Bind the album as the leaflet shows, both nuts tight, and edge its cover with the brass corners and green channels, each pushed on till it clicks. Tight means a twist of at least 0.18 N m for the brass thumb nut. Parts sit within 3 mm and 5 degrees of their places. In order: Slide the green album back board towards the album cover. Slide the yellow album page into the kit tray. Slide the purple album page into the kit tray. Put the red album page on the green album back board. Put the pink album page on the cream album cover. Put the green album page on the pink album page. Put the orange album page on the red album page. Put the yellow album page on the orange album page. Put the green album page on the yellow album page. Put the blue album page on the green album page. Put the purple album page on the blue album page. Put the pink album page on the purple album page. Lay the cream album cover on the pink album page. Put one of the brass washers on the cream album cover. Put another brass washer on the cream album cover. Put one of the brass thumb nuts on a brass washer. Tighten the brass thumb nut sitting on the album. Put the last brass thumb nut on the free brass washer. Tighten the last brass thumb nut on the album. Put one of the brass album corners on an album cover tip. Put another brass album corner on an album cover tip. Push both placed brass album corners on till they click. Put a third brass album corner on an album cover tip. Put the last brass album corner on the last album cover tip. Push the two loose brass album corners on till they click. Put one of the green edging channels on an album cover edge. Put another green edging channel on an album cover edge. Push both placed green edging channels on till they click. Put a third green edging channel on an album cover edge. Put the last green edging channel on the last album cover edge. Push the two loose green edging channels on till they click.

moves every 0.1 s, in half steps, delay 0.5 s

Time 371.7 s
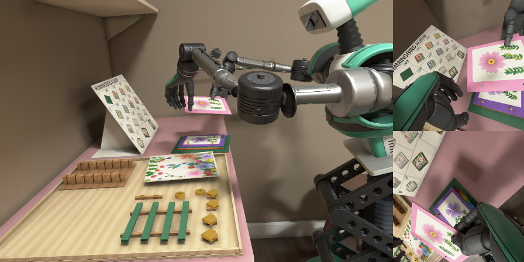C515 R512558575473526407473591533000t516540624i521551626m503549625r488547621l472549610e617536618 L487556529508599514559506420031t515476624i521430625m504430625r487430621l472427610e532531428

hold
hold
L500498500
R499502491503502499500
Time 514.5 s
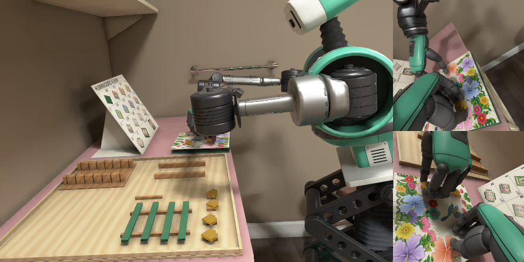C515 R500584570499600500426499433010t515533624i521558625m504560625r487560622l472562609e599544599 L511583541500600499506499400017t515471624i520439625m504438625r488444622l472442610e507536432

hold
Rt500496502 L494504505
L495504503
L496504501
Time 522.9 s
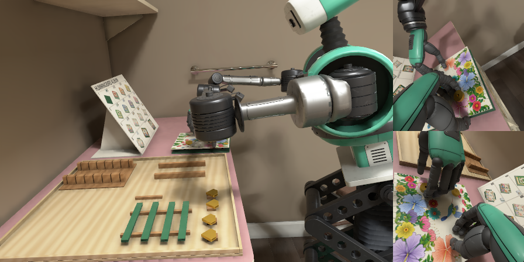C515 R500584570499600500426499433010t515534624i521559625m504560625r487560622l472562609e599544599 L511585536500600501506501400051t515484624i521416626m504419625r488422622l472420609e507537426

L464504527i500498500m500499500r501505499
L438502512r500501500
Ri500502501 L443502486r500499500
L468502469
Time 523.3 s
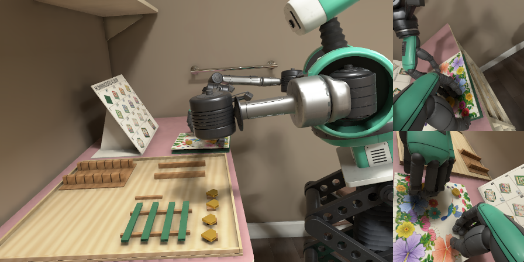C515 R500584570499600500426499433010t515535625i521560625m504560625r487560622l472562609e599544599 L519585537500600500506500400045t515484624i521424625m504423625r487419622l472420609e507537428

L497504476r500499500
L517504493e499492489
L529504501i500507500
L537504503i501509500
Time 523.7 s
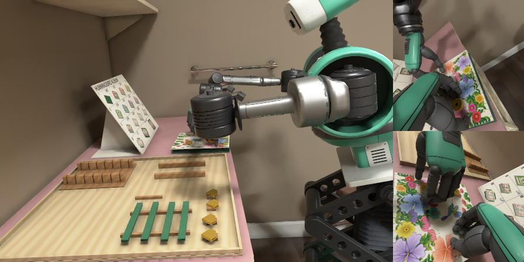C515 R500584570499600500426499433010t515534624i521560625m504560625r487560622l472562609e599544599 L510585539500600500506500400047t515484624i521423625m504422625r488423621l472420609e507538430

L539506502i500508500m501505500
L536504505i500503500m501509499
L524506518i500499500m501509499r501504500
L501504530r501507500
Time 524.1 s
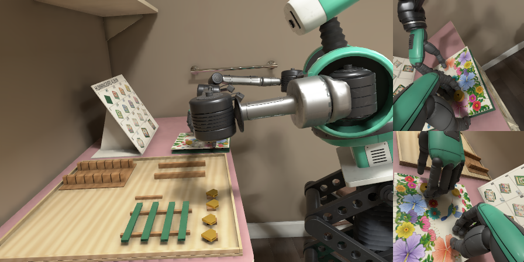C515 R500584570499600500426499433010t515534624i521559625m504560625r487560622l472562609e599544599 L511585536500600501506501400052t515484624i521416625m503419625r488422621l472420609e506537426

L460504527i500498500m500499500r501506500
L431502514r500501500
L444504503
L476504503
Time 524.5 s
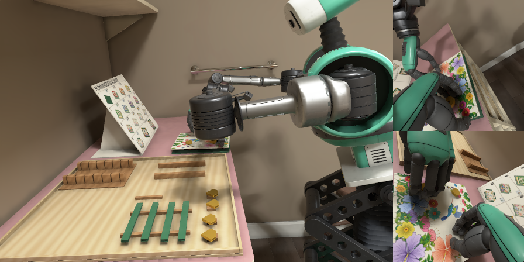C515 R500584570499600500426499433010t515534624i521559625m504560625r487560622l472562609e599544599 L519585537500600500506500400045t515484624i521425625m504424625r487418622l472420609e507537428

Lr500499500
hold
L497502503
Ri500503501
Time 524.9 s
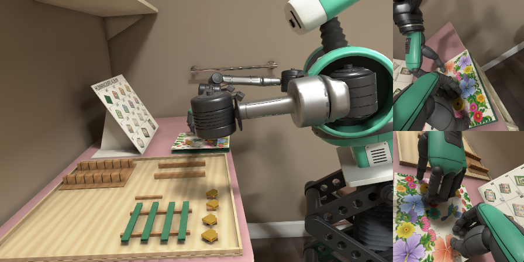C515 R500584570499600500426499433010t515534624i521559625m504560625r487560622l472562609e599544599 L510585540501600500506500400046t515484624i521423625m504423625r488423622l472420609e507538431

hold
L497502503
hold
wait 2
L492502485
